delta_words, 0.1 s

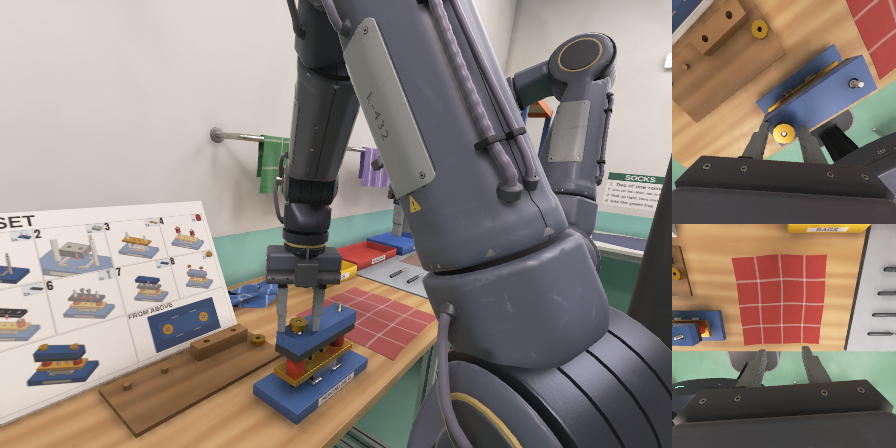R 172 165 806, 0 100 0, 53 1 85, 50. L -35 271 511, 0 100 0, 98 0 21, 42. Base. Camera 406, 2 20 98, 100 -9 0

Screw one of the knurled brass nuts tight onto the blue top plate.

R right 0 L right 0 tipaway 0 close 4 B500500500
